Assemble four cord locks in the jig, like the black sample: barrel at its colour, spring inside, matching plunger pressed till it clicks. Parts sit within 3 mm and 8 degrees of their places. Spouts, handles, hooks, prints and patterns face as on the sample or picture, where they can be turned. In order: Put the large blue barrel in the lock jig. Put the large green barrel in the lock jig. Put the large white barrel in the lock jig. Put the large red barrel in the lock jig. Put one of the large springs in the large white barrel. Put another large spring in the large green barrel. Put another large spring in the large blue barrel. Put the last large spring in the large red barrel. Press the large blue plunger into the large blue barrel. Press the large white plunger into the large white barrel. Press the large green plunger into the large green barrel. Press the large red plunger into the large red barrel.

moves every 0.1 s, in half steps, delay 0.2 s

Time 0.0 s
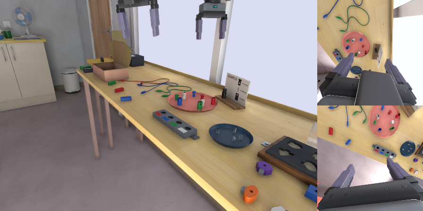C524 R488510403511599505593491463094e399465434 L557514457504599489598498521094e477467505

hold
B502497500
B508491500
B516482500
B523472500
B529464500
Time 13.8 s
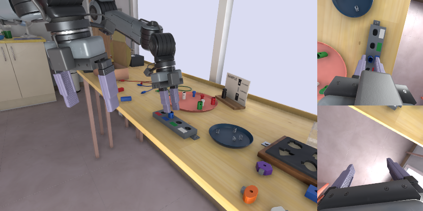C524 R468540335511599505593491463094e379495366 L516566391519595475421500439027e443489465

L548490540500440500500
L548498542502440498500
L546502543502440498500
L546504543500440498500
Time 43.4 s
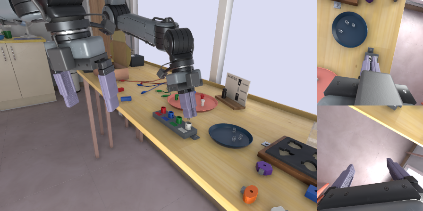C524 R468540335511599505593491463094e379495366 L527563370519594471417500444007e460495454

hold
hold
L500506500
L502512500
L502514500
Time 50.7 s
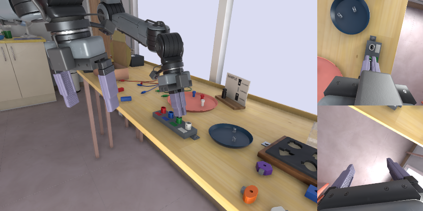C524 R468540335511599505593491463094e379495366 L521567379519594471417499443007e454493461

hold
L500500500500500500513
hold
hold
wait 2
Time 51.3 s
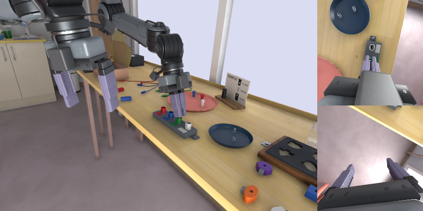C524 R468540335511599505593491463094e379495366 L521567379519594471417499444015e454493461

hold
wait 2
L506490497
L517484491
L544488476
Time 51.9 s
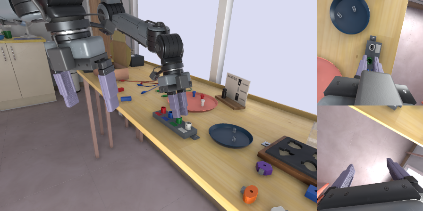C524 R468540335511599505593491463094e379495366 L521567379519594471417499444020e454493461

L571496463
L584500457
L585502454
L584502457500502500500
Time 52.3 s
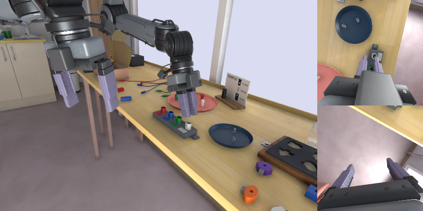C524 R468540335511599505593491463094e379495366 L532565373519594471417499444020e463496450

L578502460
L565502466
L550502473
L531506482
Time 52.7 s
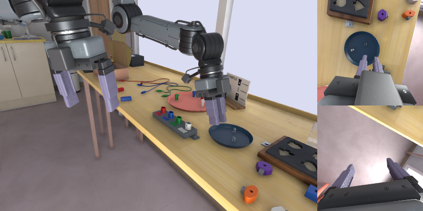C524 R468540335511599505593491463094e379495366 L550566363519594470417499444020e477496438

L517508491
L508506497
hold
hold
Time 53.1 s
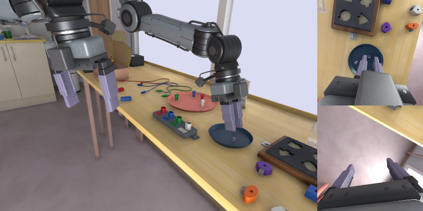C524 R468540335511599505593491463094e379495366 L557567360519594471417499444020e482495434

hold
L502510498
L503520493
L505526491
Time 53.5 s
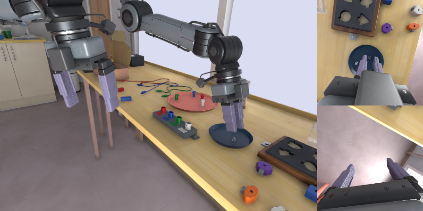C524 R468540335511599505593491463094e379495366 L557567360519594470417499444020e483494434

L505528491502500500486
L505518495
L504506497
L500502500
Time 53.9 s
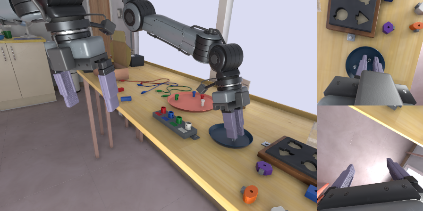C524 R468540335511599505593491463094e379495366 L558573358519594471417500444020e486494432

hold
hold
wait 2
L496488503
L489474508
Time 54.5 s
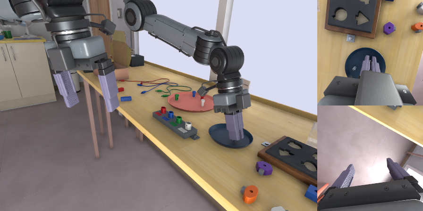C524 R468540335511599505593491463094e379495366 L558573358519594471417500444007e486494432

L466472524
L439476543
L420482555
L415484558
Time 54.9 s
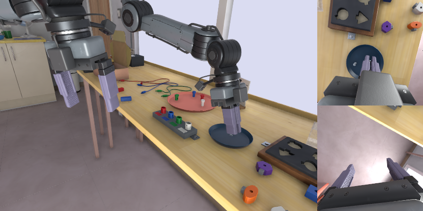C524 R469540335511599505593491463094e379495366 L553568361519594471417500444007e477496439

L415486558
L417488557
L419488557
L422488554
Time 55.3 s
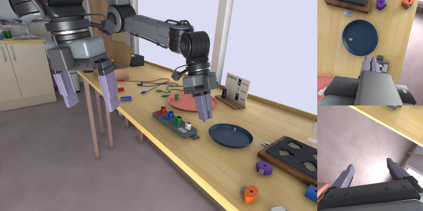C524 R468540335511599505593492463094e379495366 L534564374519594471417500444007e460495454

L433492544
L447496536
L467502522
L482506511
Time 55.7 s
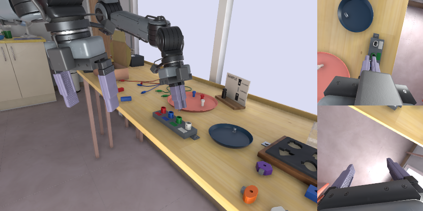C524 R468540335511599505593492463094e379495366 L518562386519594471417500444007e448490467

L494504503
hold
hold
hold
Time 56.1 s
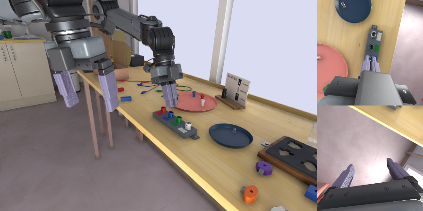C524 R468540335511599505593491463094e379495366 L515563388519594471417500444007e446489469

hold
L500506500
L500514500
L500516500
L500514500
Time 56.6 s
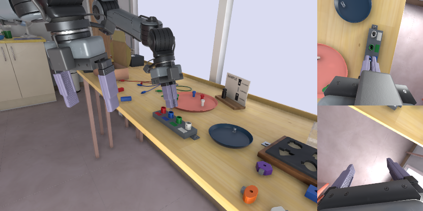C524 R468540335511599505593491463094e379495366 L515564388519594471417500444007e447489469

L500510500
L500508500
L500506502
hold
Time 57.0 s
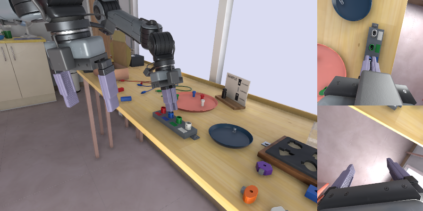C524 R468540335511599505593491463094e379495366 L515567388519594471417500444007e448489469

L500500500
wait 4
L502498500
hold
hold
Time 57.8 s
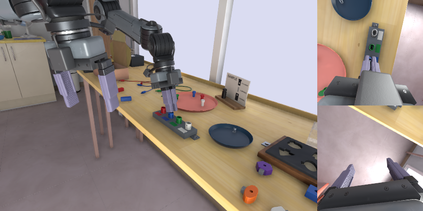C524 R468540335511599505593491463094e379495366 L515567388519594471417500444007e448489469

hold
L500500500500500502513
hold
L500500500500500500500
hold
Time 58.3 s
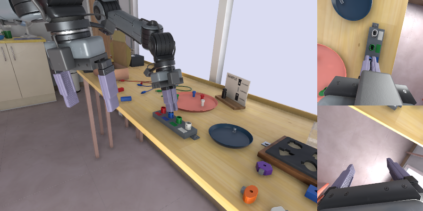C524 R468540335511599505593491463094e379495366 L515567388519594471417499444007e448489468

hold
hold
hold
hold
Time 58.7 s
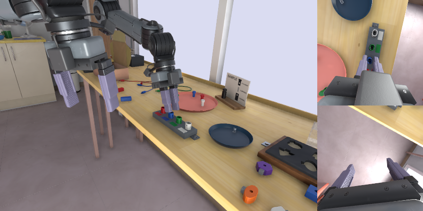C524 R468540335511599505593491463094e379495366 L515567388519594471417500444020e448489468

L506490497500498500500
L517484493500496500500
L544488484500488500500
L569496476500478500500
L583500467500472500500
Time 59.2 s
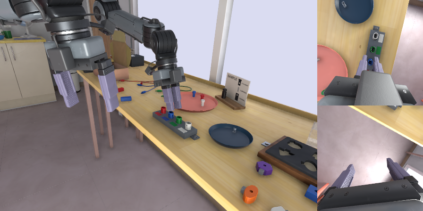C524 R468540335511599505593491463094e379495366 L520565387520594472420500440020e449491465

L590502468500470500500
L592502467500468500500
L590502470502468500500
L586502470502470498500
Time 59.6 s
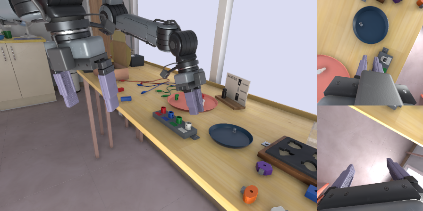C524 R468540335511599505593491463094e379495366 L539565379525594477436499424020e461495452

L580502471500472498500
L567500476500478500500
L549500481500486500500
L533506490500492498500
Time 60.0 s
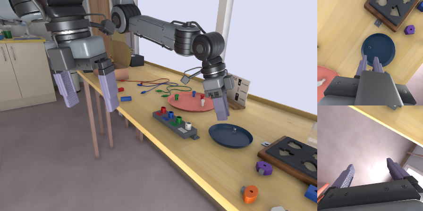C524 R468540335511599505593491463094e379495366 L557565373530594484453500412020e474496441

L515508495
L506506497
L502500498500500500500
hold
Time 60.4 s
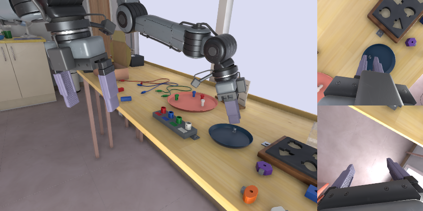C524 R468540335511599505593491463094e379495366 L561567371531594485456500410020e478495438

hold
hold
hold
L504512497
L508522497
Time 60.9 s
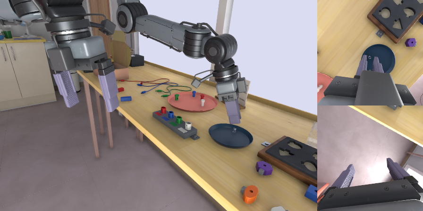C524 R468540335511599505593491463094e379495366 L561567371531594485456500410020e478495438

L509526496
L509526496500500500486
L506518497
L502510498
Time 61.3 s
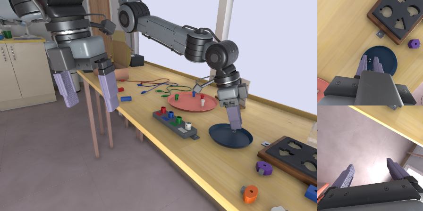C524 R468540335511599505593491463094e379495366 L563572370531594485456500410020e480495435

L500504500
hold
hold
hold
